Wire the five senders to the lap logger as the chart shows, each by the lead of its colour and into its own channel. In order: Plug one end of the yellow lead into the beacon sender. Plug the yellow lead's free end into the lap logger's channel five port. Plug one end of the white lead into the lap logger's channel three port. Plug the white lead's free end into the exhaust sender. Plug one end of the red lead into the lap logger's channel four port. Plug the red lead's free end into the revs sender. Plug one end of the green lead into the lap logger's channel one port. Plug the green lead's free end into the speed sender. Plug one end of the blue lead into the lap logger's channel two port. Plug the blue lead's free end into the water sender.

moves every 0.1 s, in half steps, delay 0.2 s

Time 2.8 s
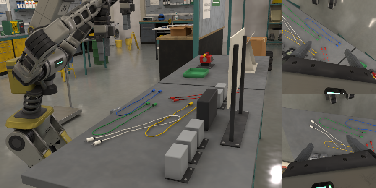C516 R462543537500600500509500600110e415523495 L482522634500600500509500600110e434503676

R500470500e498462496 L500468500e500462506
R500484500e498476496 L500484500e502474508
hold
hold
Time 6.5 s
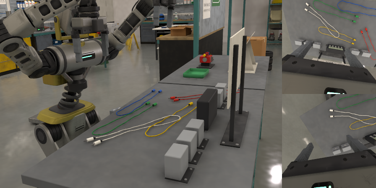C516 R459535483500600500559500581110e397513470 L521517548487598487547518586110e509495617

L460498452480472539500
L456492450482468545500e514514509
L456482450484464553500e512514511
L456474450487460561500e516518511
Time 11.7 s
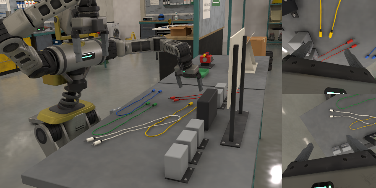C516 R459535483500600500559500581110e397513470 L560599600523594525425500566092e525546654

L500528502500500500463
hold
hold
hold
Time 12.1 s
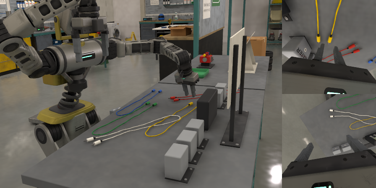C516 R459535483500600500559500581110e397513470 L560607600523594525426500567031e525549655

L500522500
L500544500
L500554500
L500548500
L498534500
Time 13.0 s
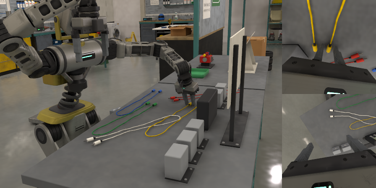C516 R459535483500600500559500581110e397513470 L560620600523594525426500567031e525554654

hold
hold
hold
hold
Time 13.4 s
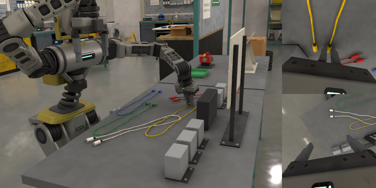C516 R459535483500600500559500581110e397513470 L560620600523594525426500567012e525554654

hold
L500488500500504500500
L502474498500510500500
L500456496500518500500
L496448490500524500500
L495454480500526500500
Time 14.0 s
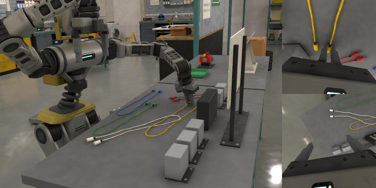C516 R459535483500600500559500581110e397513470 L560617600524594524428500569012e525553654

L493466474502526500500
L493476474502522500500
L495484480500516500500
L496492490
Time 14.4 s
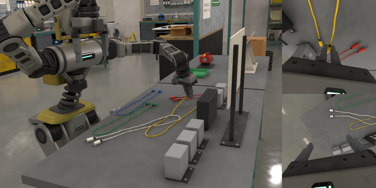C516 R459535483500600500559500581110e397513470 L559607596528594520442500582012e525550655

L498498496
hold
hold
hold
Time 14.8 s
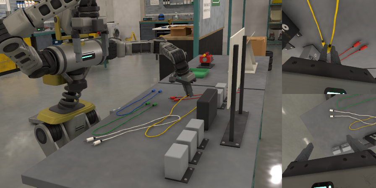C516 R459535483500600500559500581110e397513470 L558605593529594518448500586012e526549654

hold
hold
hold
L500500502
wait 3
L495500484500506500500
L488500463500510500500
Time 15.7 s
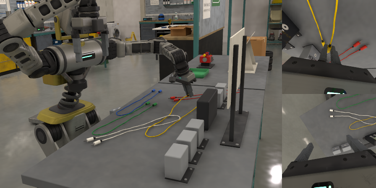C516 R459535483500600500559500581110e397513470 L558605594529594518448500586012e525550654

L479500441500516500500e516492459
L473498425500520500500e516492445
L470496413500524500500
L468498404500526500500
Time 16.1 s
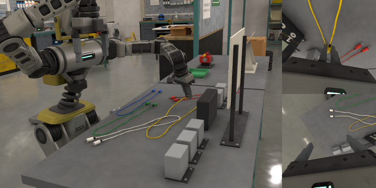C516 R459535483500600500559500581110e397514470 L555605584531594515456500590012e528549645

L466498402498526500500
L466498402498526500500
L466498402500528500500
L466498402500528500500e498492420
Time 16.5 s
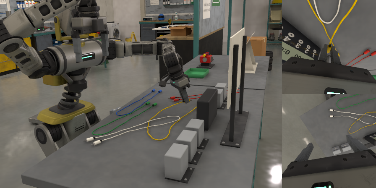C516 R459535483500600500559500581110e397513470 L549605566533594510472500596012e530549633

L464496402498526500500
L466496404498526500500
L466498402500526500500
L466498402500526500500
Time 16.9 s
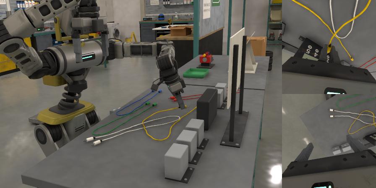C516 R459535483500600500559500581110e397514470 L540604542534594502495500600012e529549611

L464498402498526500500
L464498404498526500500e467496426
L464498404498528500500e461492422
L468500406500528500500
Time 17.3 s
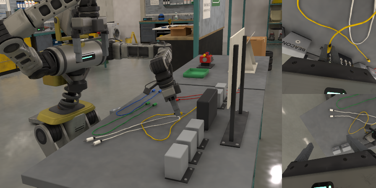C516 R459535483500600500559500581110e397513470 L534604524534594496512500599012e525550597

L481516421500526500500
L495530442498524500500
L505538468498520498500
L511534486498514498500
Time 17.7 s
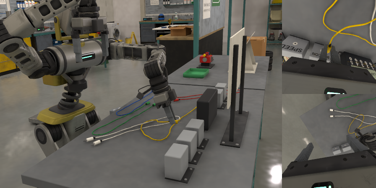C516 R459535483500600500559500581110e397513470 L527605504532594490532499595012e516550581

L508520496500508500500
hold
L500500500
hold
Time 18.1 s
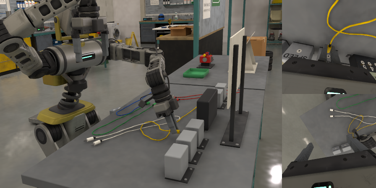C516 R459535483500600500559500581110e397513470 L529612499531594486542500591012e513554579

hold
L502500502
L506498506
L510498506
L512498503
L514500499
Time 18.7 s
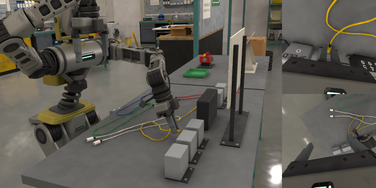C516 R459535483500600500559500581110e397513470 L529611500531594486542499591012e514554580

L514500495
L512500495
L512500495498500500500
L512500495
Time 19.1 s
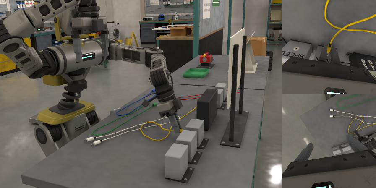C516 R459535483500600500559500581110e397513470 L532611500531594486542500591012e514554579

L510500494
hold
L504500496
hold
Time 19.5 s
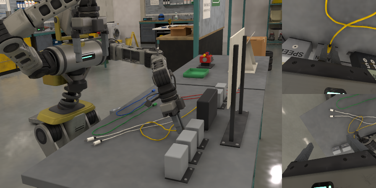C516 R459535483500600500559500581110e397513470 L534611499531594486542500591012e513554578

hold
L506500496
L512500495
L514500493
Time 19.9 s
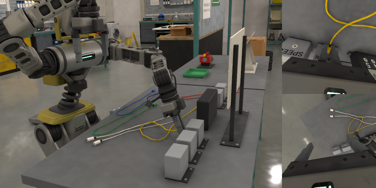C516 R459535483500600500559500581110e397513470 L535611499531594486542500591012e513554578

L516500491
L518500491
L516500491
hold
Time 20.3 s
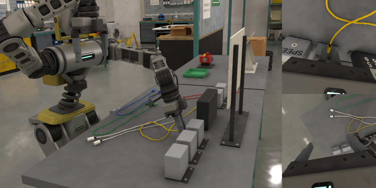C516 R459535483500600500559500581110e397513470 L536611498530594486542500591012e511554577

L514500493
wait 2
L508500494
L502500498
L498500500
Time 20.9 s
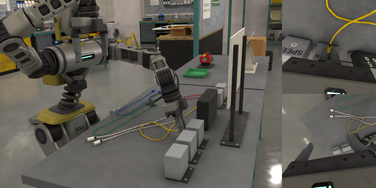C516 R459535483500600500559500581110e397513470 L536611498530595487542500591012e511554576

L496500500
hold
hold
L496500500500500500515
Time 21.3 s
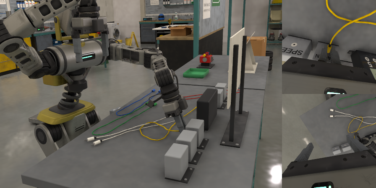C516 R460535483500600500559500581110e397513470 L536611498531594485542500591012e512554578

L496500500500500500512
hold
L500500502
hold
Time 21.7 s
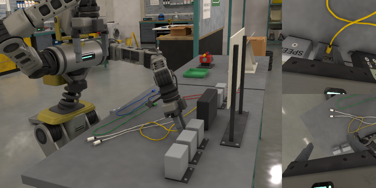C516 R459535483500600500559500581110e397513470 L536611498531594485542500591024e512554578

hold
hold
L492482504
L486464509e512474511
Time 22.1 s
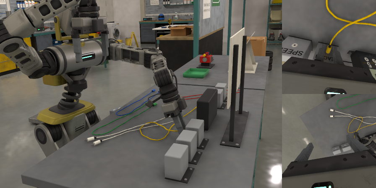C516 R459535483500600500559500581110e397513470 L536611498531594485542500591024e513554578

L487454521500494500500
L494456536500488500500
L513474561502478502500
L531492579502468502505
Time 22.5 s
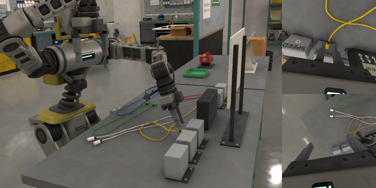C516 R459535483500600500559500581110e396513470 L533604502532594486539500592024e515550580

L538502590500462500500
L538504592500460500497e533498564
L538504592500462500500e529494563
L538502590502462500500
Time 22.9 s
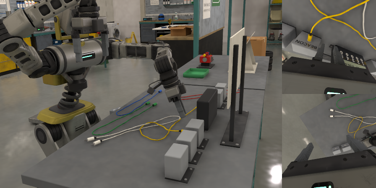C516 R459535483500600500559500581110e396513470 L541602521534594495512501599026e524548596

L538502592502462502500
L536502592500462502500
L536502592500462500500
L538502590502460500505e511494563
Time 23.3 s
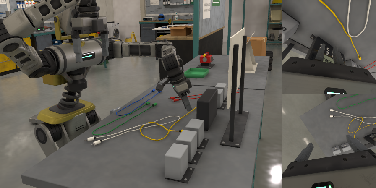C516 R459535483500600500559500581110e396513470 L549602541534594505483501599026e529549611

L538502590502460500500
L536500590500462500500
L536500592500462500500
L536502592500462500500
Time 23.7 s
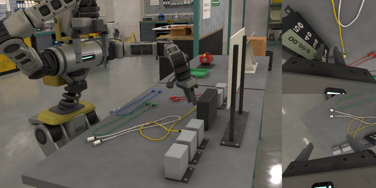C516 R459535483500600500559500581110e397514470 L556602559531594514458500591031e531548621

L536502590502462500500
L534502588502462500500e494498552
L532506586500464500500e492498552
L529510577500468500500e492500544
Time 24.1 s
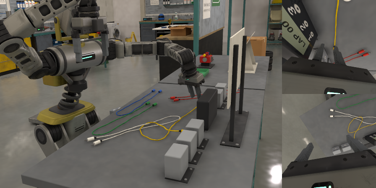C516 R459535483500600500559500581110e397514470 L564603578526594522434500575031e530549634

L522520555500476500500
L515524533500486500500
L507516514
L502506504
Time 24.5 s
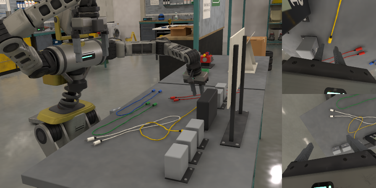C516 R459535483500600500559500581110e397513470 L569607594520594527419500559031e529550644

hold
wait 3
L500498498
hold
hold
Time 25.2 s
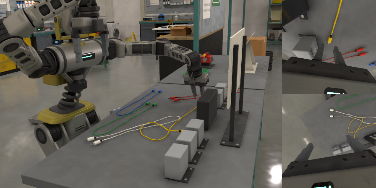C516 R459535483500600500559500581110e397513470 L570607594520594527419500559031e528550645

hold
L500522502
L502546504500502500500
L502556504
L500550502
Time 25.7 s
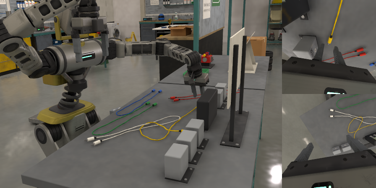C516 R459535483500600500559500581110e397513470 L570609594520594527419500559031e528551644

L500532502
L500512500
hold
hold
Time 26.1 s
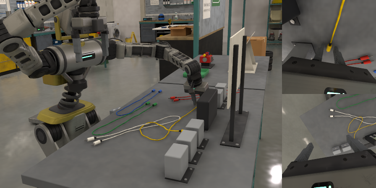C516 R459535483500600500559500581110e397513470 L570619595520594527420500560031e528555644

L500500500500500500469
hold
hold
hold
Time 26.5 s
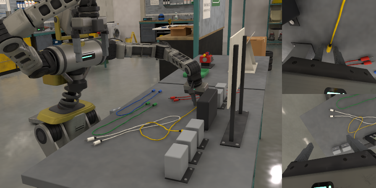C516 R459535483500600500559500581110e397513470 L570619594521594527420500560013e528555644

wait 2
L500488500500506500500
L500472500500512500500
L500456496500518500500
L496448490500522500500
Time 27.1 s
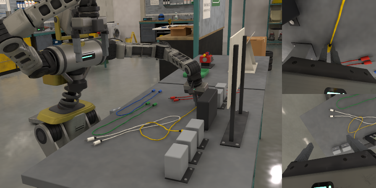C516 R459535483500600500559500581110e397513470 L570618594521594527421500561012e528555644

L493454480500526500500e502474500
L489466473502526500500e502478496
L489476475502522500500
L491484484500516502500
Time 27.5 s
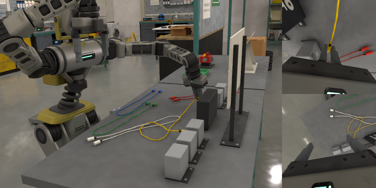C516 R459535483500600500559500581110e397513470 L569608592525594523432500573012e528550646

L496492490
L500498496500502500500
hold
hold
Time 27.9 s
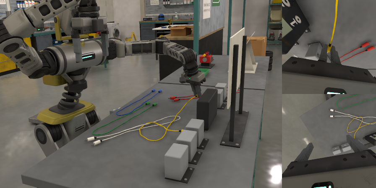C516 R459535483500600500559500581110e397513470 L567605588527594520441500581012e528549645

L493500488500506500500
L487500473500514500500
L480500455500524500500
L473498443500530500500
